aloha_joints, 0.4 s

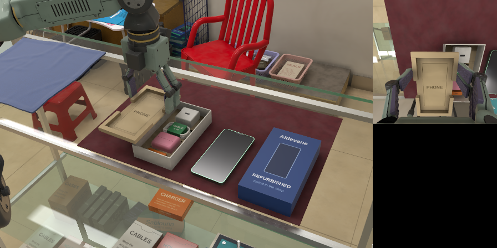R joints -49 110 71 111 65 100 -66, 636 -83 979, 0 1 -100, -2 -100 -1, 93. Torso joints 601. Camera 30 -542 1498, 67 41 -62, 48 -87 -6
[-0.850, 1.919, 1.243, 1.939, 1.130, 1.739, -1.159, 0.78, 0.601]

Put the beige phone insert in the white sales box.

[-0.832, 1.921, 1.246, 1.937, 1.127, 1.727, -1.176, 0.71, 0.601]
